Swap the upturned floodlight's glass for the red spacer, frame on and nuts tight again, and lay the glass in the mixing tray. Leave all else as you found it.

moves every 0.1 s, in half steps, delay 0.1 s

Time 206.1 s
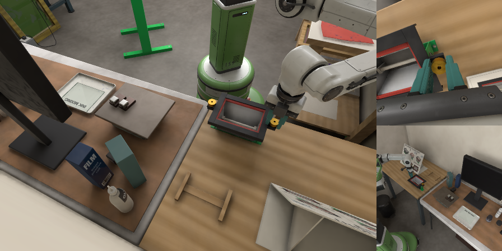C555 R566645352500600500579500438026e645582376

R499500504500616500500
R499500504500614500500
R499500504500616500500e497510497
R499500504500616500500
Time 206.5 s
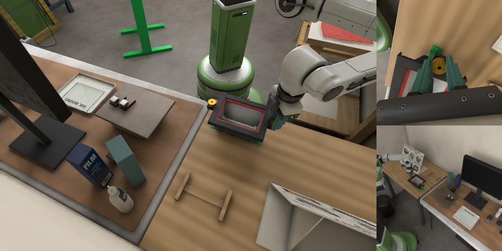C555 R566645352500600500508500400026e645585376

R499500504500618500500e500504500
R499500504500618500500
R499500502500618500500e498506499
R499500502500616500500
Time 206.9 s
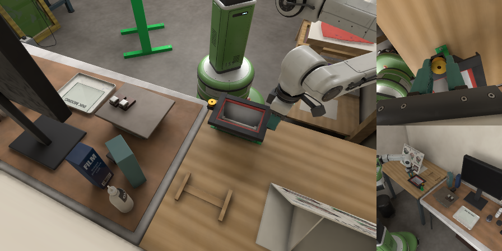C555 R565645352500600500431500427026e645586375

R500500500500618500500
R500500500500610500500e500502500
R500500500500572500500
hold
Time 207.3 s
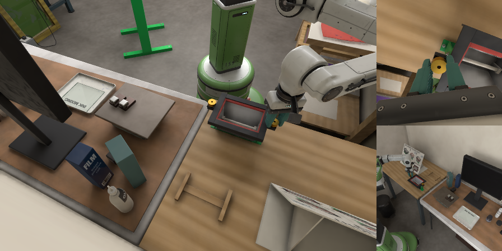C555 R566645353500600500400500500027e645587375

hold
hold
R498498499500546500500
R498498499500584500500
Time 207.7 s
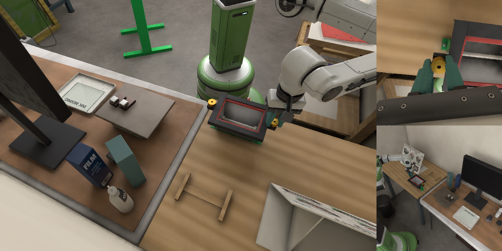C555 R566645353500600500401500512025e645587375

R497498501500568500500
hold
R499500502499508502500
hold
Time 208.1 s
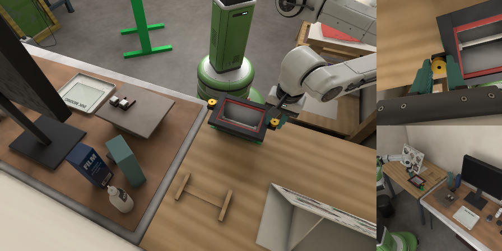C555 R566645352500600500413500549027e645588375

hold
R497500501500502500515
hold
hold
hold
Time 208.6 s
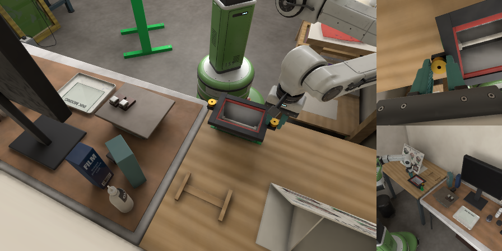C555 R566645352500600500413500550027e645588375

hold
hold
R502492501500500500540
R501456503500500500540e501468503
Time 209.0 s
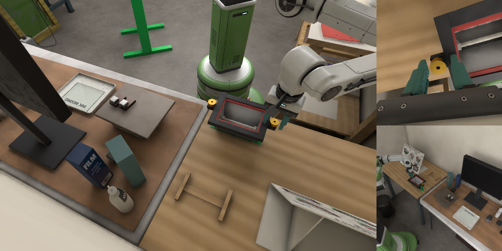C555 R565645353500600500414500551046e645588375

R502416507500500500540e499448504
R509402519500500500534e507438513
R517408533
R522412549
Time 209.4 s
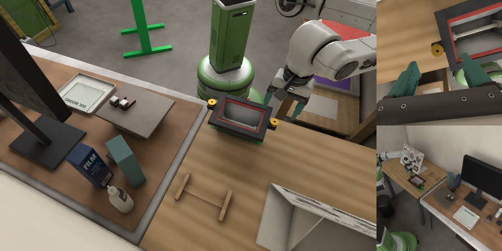C555 R567629355500600500414500551082e646580376

R524422556
R517452539
hold
hold
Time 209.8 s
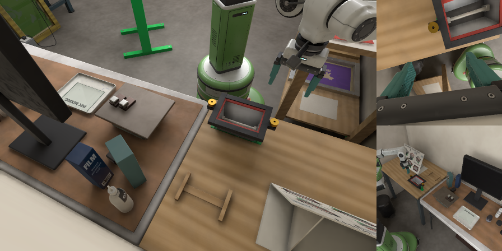C555 R571615364500600500414500551094e650572382

hold
hold
hold
hold
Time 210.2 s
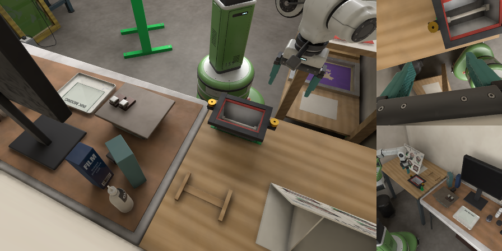C555 R571615364500600500414500551094e650572382

hold
hold
hold
hold
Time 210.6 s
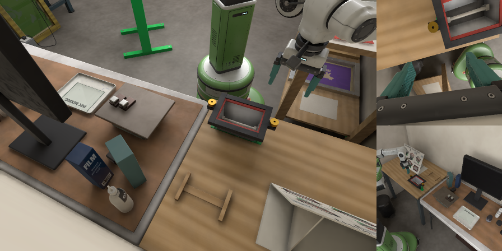C555 R571616364500600500414500551094e650572382

done
